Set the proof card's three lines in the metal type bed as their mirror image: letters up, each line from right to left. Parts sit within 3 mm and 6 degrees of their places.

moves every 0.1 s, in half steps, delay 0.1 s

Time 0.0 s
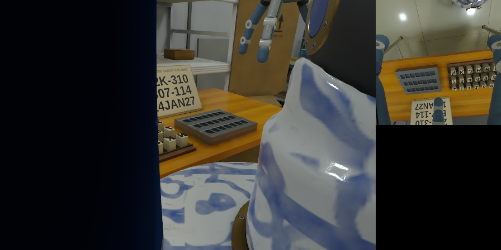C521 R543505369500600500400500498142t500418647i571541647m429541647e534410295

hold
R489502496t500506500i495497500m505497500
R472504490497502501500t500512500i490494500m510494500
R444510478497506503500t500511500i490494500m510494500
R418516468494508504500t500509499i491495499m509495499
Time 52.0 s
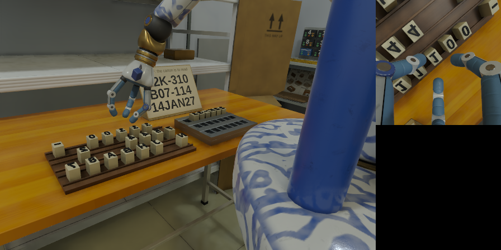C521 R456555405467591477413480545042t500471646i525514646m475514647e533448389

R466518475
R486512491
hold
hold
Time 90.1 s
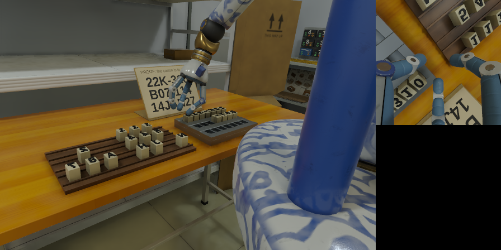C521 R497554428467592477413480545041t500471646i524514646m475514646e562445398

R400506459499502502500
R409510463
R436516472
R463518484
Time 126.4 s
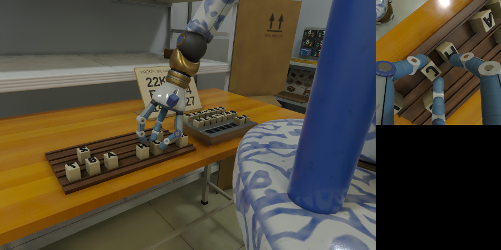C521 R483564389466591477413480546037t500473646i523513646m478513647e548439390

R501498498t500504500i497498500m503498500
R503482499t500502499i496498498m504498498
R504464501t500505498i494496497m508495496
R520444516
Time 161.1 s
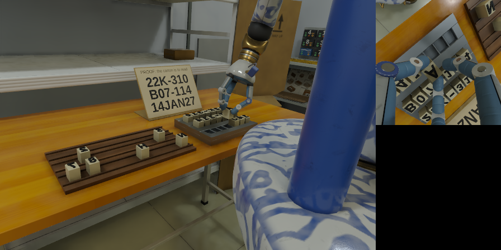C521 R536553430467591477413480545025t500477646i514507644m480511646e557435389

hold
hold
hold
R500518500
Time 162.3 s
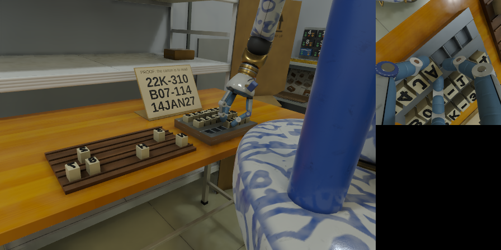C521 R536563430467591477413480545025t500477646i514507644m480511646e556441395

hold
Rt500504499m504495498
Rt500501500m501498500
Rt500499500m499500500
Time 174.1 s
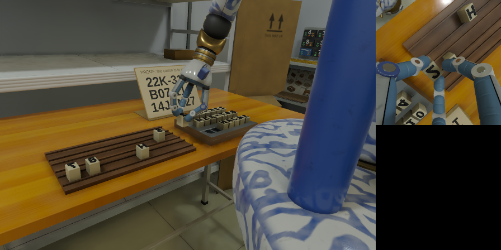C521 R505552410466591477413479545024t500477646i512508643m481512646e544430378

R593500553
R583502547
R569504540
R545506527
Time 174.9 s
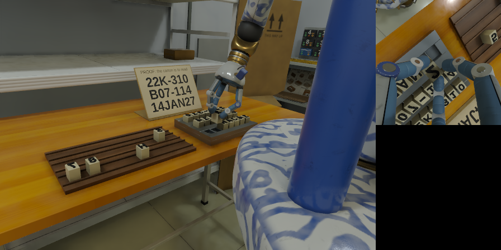C521 R526553421467591477413479545024t500477646i512508643m481512646e552433385

R500500500
hold
hold
R500518500
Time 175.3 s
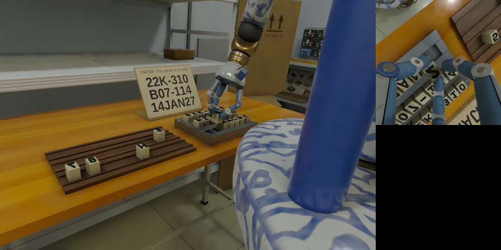C521 R526553421467591477413479545024t500477646i512508643m481512646e552433385

R502534501
R502538501
R500530500
R499522497
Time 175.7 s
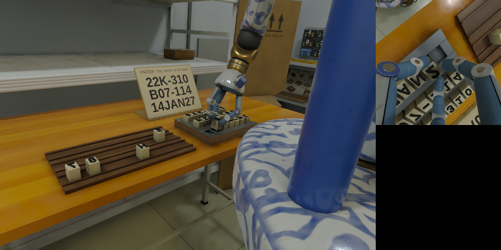C521 R526560422467591477413480545024t500477646i512508643m481512646e552436388

R500516500
hold
hold
hold
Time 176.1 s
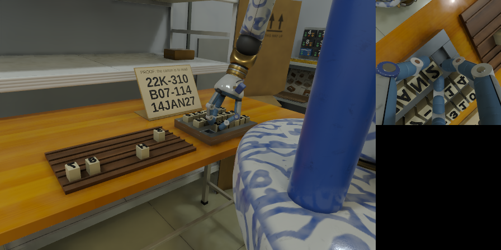C521 R526563421467591477413480545024t500477646i512508643m481512646e552438390

R501500498
Rt500504498m503494498
Rt500501499m501498499
Rt500499500m499500500
Rt500499500i501501500m499501500
Rt500498500i502501500m499501500
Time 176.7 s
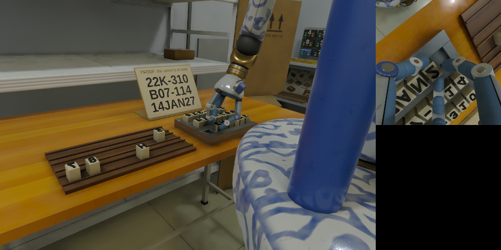C521 R526563421467591477413480545026t500476646i512508643m479513646e552438390

Rt500498500i503502500m499501500
Rm499500500
Rm499500500
R500496500
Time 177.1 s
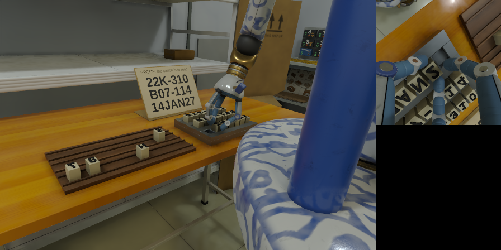C521 R526563421467591477413480545030t500474646i515509643m478513646e552438390

R500482500
R495466496t500498500i506503501m497501500
R472460477t500497500i508504502
R444462456i508504502
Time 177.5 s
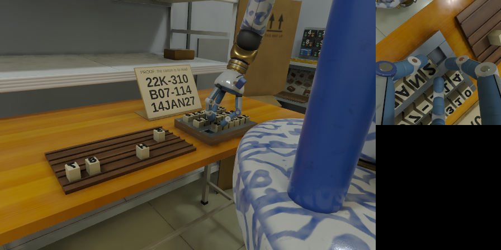C521 R525558421467591477413479545034t500473646i518511644m477514646e552436388

R424476440i505503502e468474454
R416490433e461484460
R413498430i502501501
R413500428
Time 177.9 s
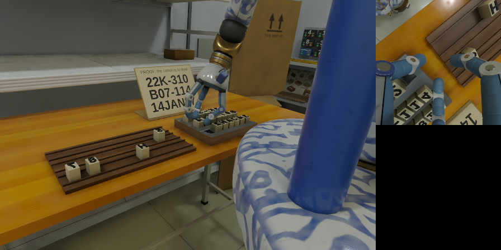C521 R509554408467592477413480545041t500471646i524514646m475514646e547430379

R415500431
R415500431
R413498430
R413498430500502500500
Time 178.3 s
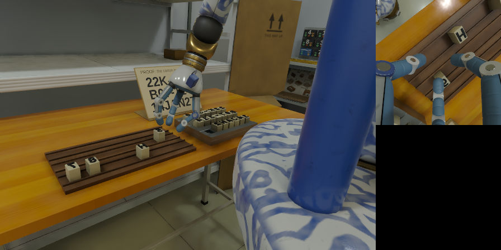C521 R489554392467592477413480545042t500471646i525514646m475514646e538429371

R413498430
R415500431e457506465
R415500431499500502500e456510463
R415500431
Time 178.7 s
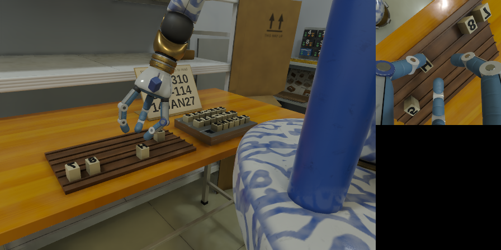C521 R471554378467592477413480545042t500471646i525515646m475514646e528430364

R415498431499502502500
R415500431
R418506434
R426512439
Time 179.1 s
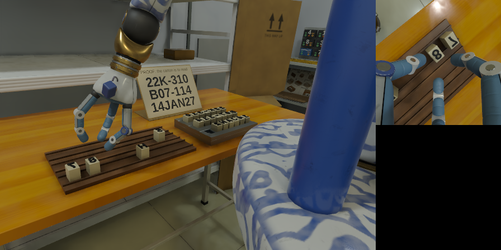C521 R453555364467592477414480546042t500471646i525515646m475514646e519434356

R447516457
R470518476
R488512491
hold
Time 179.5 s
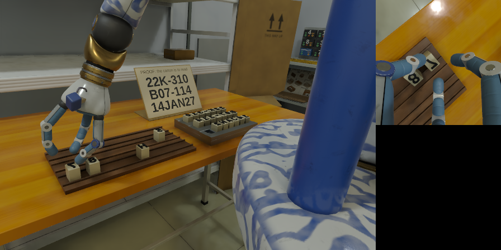C521 R445558358467591477414480546042t500471646i525515646m475514646e514437353

hold
hold
R499514497
R494528494
R493530495
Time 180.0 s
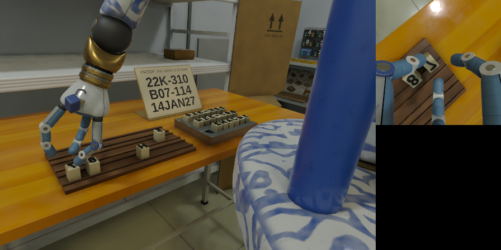C521 R445560357466591477414480546042t500471646i525515646m475514646e513440354

R497520497t500502500i498499500m502499500
R498512499t500504500i496498500m504498500
R500508500t500504500
R500504500t500504500i496497500m504498500
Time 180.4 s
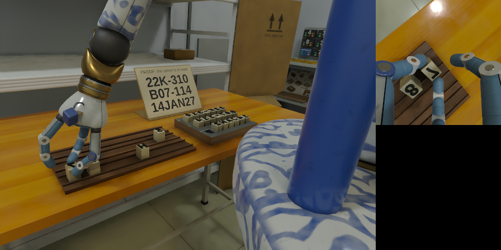C521 R444564356466591477414479546036t500474646i523513647m477513646e511442355

R500498500t500501500i499499500m501499500
R500482500t500503499i495497498m505497498
R504464501t500505498i493496497m507495497e511476481
R521444514e528462482
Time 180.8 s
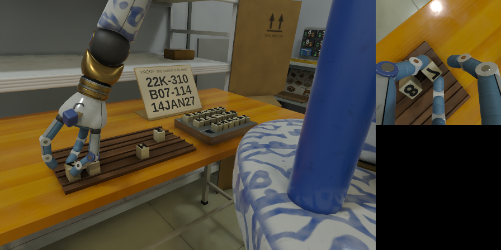C521 R444563357466591477414479546032t500476646i520511646m479512646e512441355

R540434531t500506498
R563452550i498499499
R579480565m505494498
R585496569
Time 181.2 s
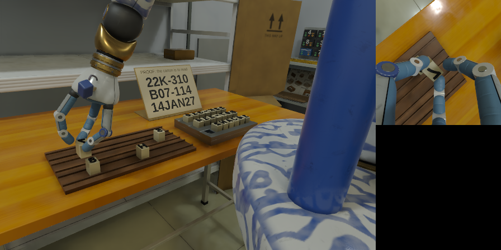C521 R451552362466591478414479546025t500477646i514508644m482513646e520432354

R587500570
R587500570
R587500572e536490530
R587500570
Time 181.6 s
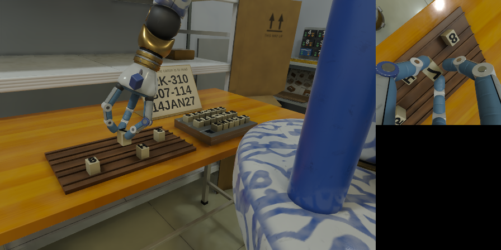C521 R472552378466591477414479546024t500477646i513508643m482513646e532428364

R586500567
R587500570501498498500m504493497
R587500570
R587500570
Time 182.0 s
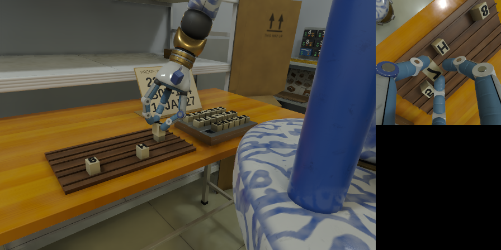C521 R488552391466591477414479546024t500477646i513508643m482513646e538427369

R585500569
R585500569
R585500569
R577502562e521514529
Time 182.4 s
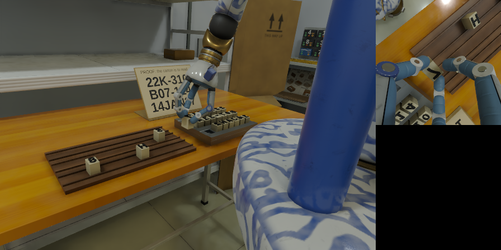C521 R506552405466591477413479545024t500477646i513508643m482512646e545428376

R564506551m504492497
R541506534
R524506522
R512506509
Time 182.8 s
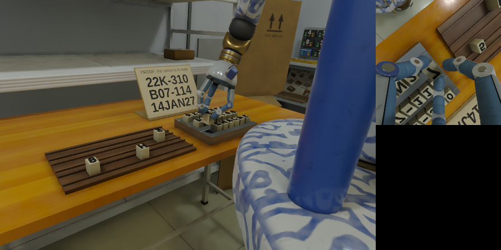C521 R519552416466591477413479545025t500477646i513508643m481512646e550431381

R505504504
hold
R500500500
hold
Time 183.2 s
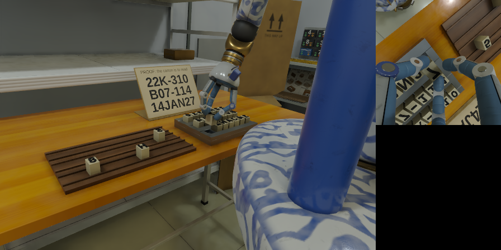C521 R521553417467591477413480545025t500477646i513508643m481511646e550431383

hold
R500518500
R500536500
R500538500
R498530499
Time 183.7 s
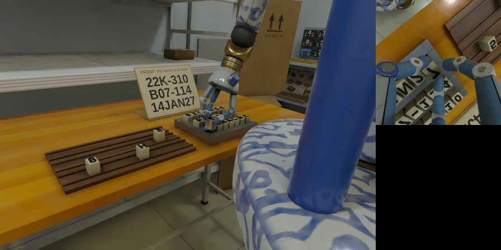C521 R521558417467591477413480545025t500477646i513508643m481511646e550434385

R500522500
R500516500
R500508500
hold
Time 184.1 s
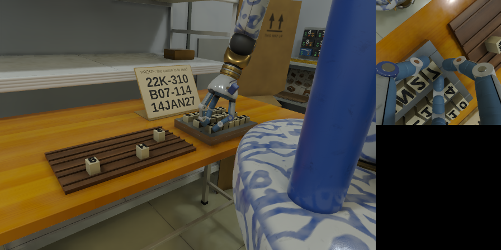C521 R521563417467591477413480545025t500477646i513508643m481511646e549437388

hold
Rt500504499m503495498
Rt500501500m501498500
Rt500499500i501500500m499500500
Rt500499500i501501500m499501500
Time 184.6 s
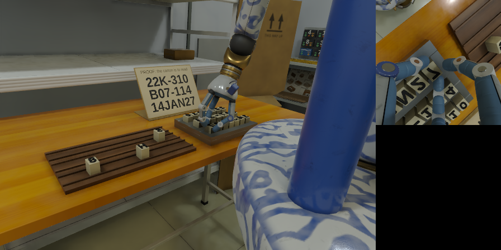C521 R521563417467592477413480545026t500476646i513508643m480512646e549437388

Rt500498499i502501500m499501499
Rt500499500m499500500
R500498500m499500500
R500484500
R503466499t500498500i502502500m498501500
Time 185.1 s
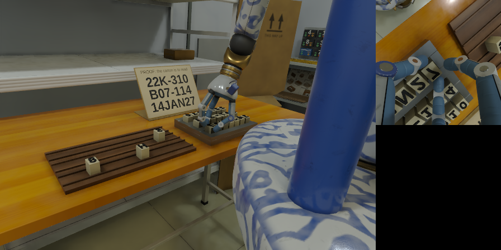C521 R521562417467592477413480545029t500474646i515509643m479513646e549437388

R506440494t500491500i511506502m492504500
R513420488t500488500i515509502m489506500
R527414472i514508502
R541420457
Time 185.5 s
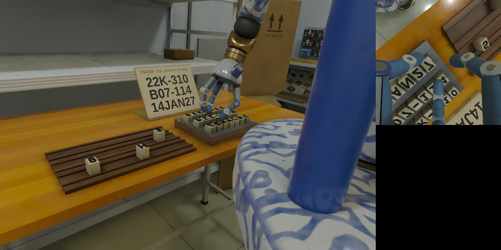C521 R524547414466592478413479546053t500463646i528516645m470518646e553426377

R553430449i505503501
R557438444
R554444445
R550450450
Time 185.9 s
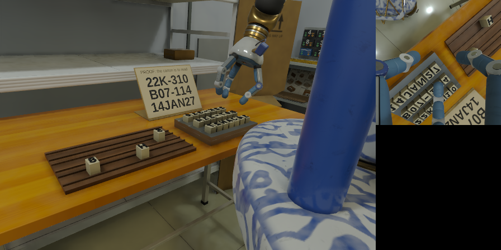C521 R533535405466592478414479546059t500462646i532519646m468519646e560418366

R537462462
R523476477
R512490490
hold
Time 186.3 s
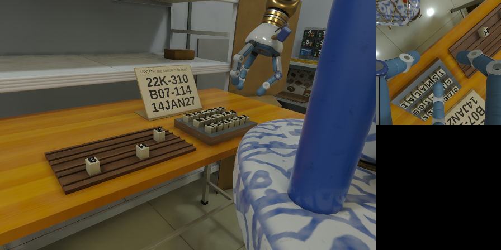C521 R540528398466591478413479546059t500462646i533519646m467519646e566413354

hold
hold
hold
hold
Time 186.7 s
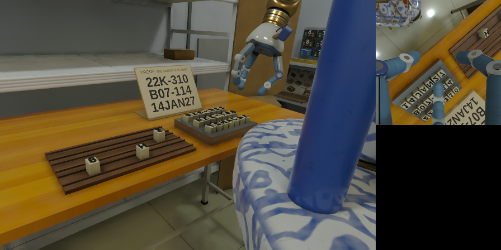C521 R540528397466591477413480545059t500462646i533519646m467519646e566413354

hold
hold
hold
hold
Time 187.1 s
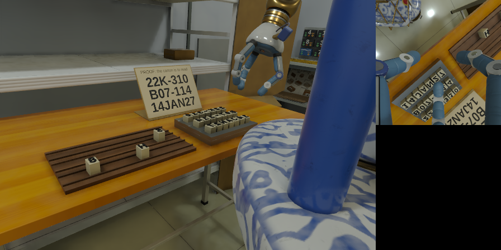C521 R540528397467591477413480545059t500462646i533519646m467519646e566413354

hold
hold
hold
hold
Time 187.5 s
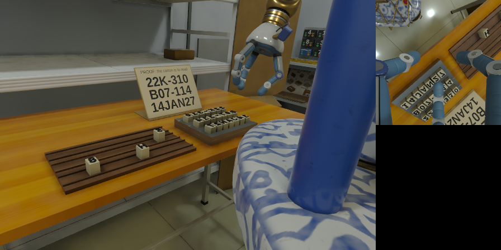C521 R540528397467591477413480545059t500462646i533519646m467519646e566413354

done
